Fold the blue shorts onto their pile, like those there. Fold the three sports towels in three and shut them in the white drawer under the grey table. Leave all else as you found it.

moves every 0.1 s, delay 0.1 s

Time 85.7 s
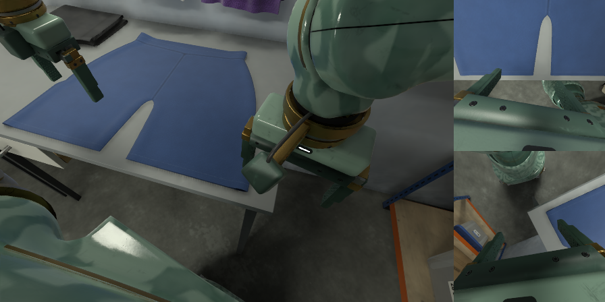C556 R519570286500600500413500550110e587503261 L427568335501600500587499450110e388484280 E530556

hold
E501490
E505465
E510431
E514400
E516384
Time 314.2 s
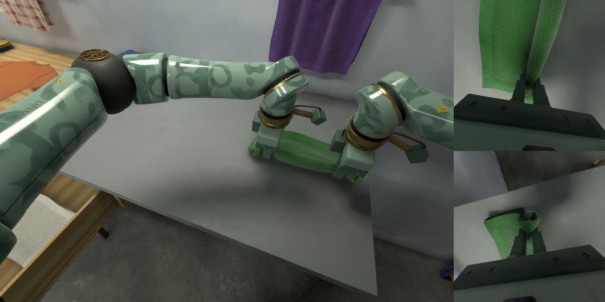C546 R565599330506599515462516409013e604539263 L527599346506599515463516409015e451539328 E522546

R497472492506500498500 L496471492506500498500
R497471492506500498500 L497471491506500498500
R497472492506500497500 L497472492506500498500
R496473492505501497500 L497472493505501498500
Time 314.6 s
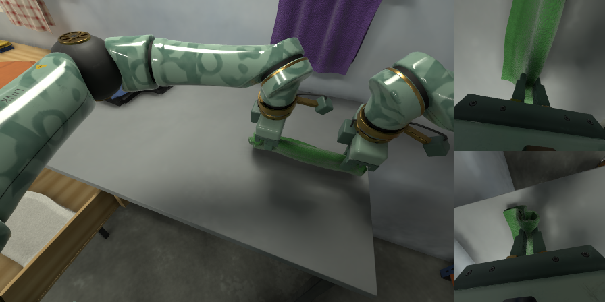C546 R564587328509597524463526411013e607534261 L526587343510597524464526411015e448533328 E522546

R492475490505504498500 L495475495504504498500
R488477489504507498500 L494477498504508498500
R486479488504509498500 L493479500504510498500
R485479488503510498500 L493479500503510498500
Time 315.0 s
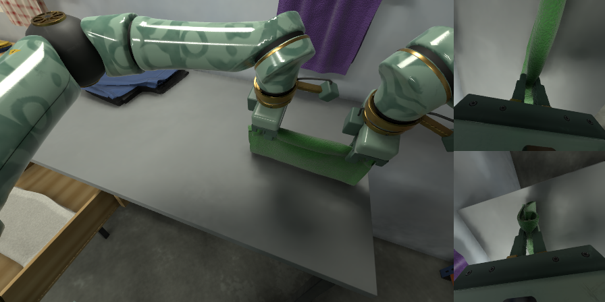C546 R561577324514594530460533415013e608527259 L524577341514594530460533415015e443527328 E522546

R485478488504510498500 L493479500503510498500
R485478487503510497500 L493478500504510498500
R486479487503510497500 L493478500504510498500
R486480488503510498500 L493480500503510498500
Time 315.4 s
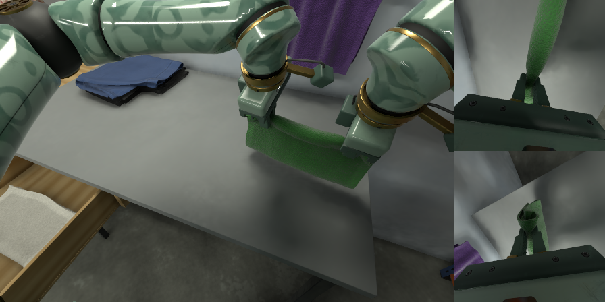C546 R556569320520592533450538422013e604520261 L522569342521592532450538422015e437524327 E522546

R491487493 L496488500
R497495497501502500500 L499495500
hold
L500500499
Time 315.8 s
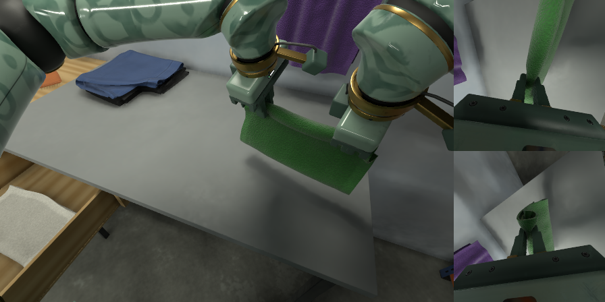C546 R551563316526591533443542429012e601516263 L520563342527591533443542429015e433522327 E522546

hold
hold
hold
hold
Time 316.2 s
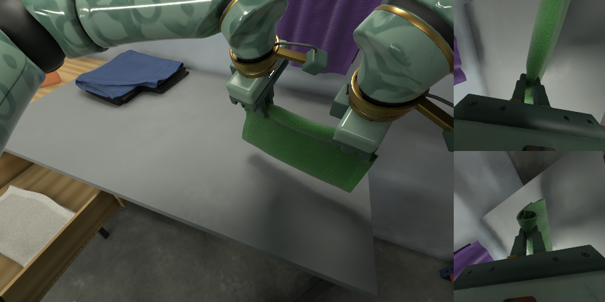C546 R551563316526591533443542429012e601516263 L519563342526591533443542429015e433522326 E522546

hold
hold
hold
hold
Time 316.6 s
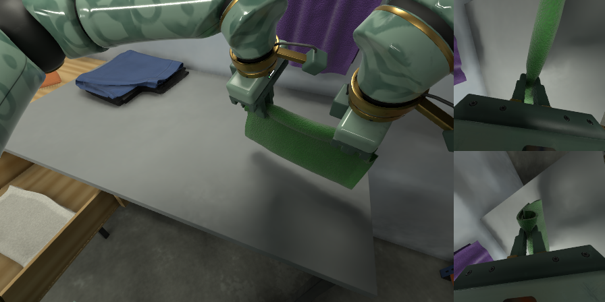C546 R551563316526591533443542429012e601516263 L519563342526591533444542429015e433522326 E522546

hold
hold
hold
hold
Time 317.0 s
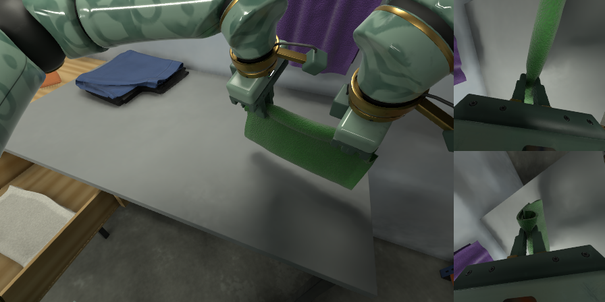C546 R551563316526591533443542429012e601516263 L519563342526591533443542429015e433522326 E522546

hold
hold
hold
hold
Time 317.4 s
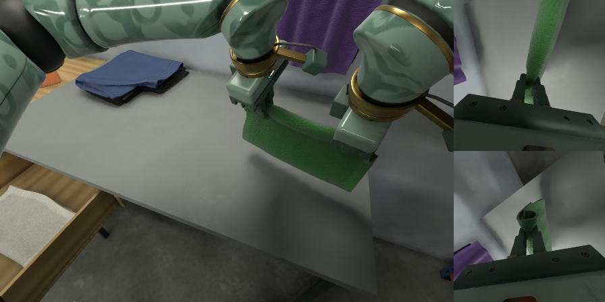C546 R551563316526591533443542429012e601516263 L519563342526591533443542429015e433522326 E522546

hold
hold
hold
hold
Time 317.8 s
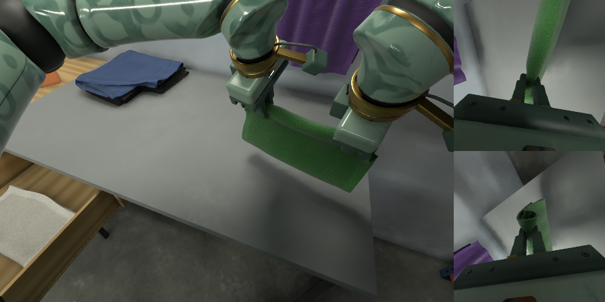C546 R551563316526591533443542429012e601516263 L519563342526591533443542429015e433522326 E522546

B498502501
B494507503
B488514505
B483520507
